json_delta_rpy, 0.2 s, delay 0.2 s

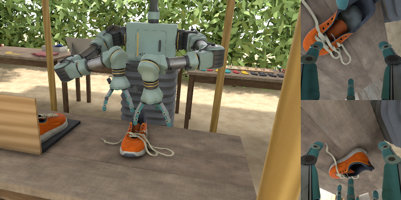R 377 -90 128, 4 10 -99, -34 94 8, 142, tips 0 -82 146, 71 41 147, -71 41 147. L 483 76 131, -21 9 -97, -98 6 21, 142, tips 0 83 146, 71 -41 146, -71 -41 146. Base. Camera 1448 172 535, -94 -11 -32, -13 99 5

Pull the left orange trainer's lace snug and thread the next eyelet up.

{"right": {"position": {"x": 42.2, "y": -0.4, "z": -0.7}, "rotation": {"roll": 1.9, "pitch": 0.8, "yaw": -0.9}}, "left": {"position": {"x": -21.2, "y": -11.7, "z": 0.8}, "rotation": {"roll": 0.8, "pitch": -0.7, "yaw": -9.4}}}
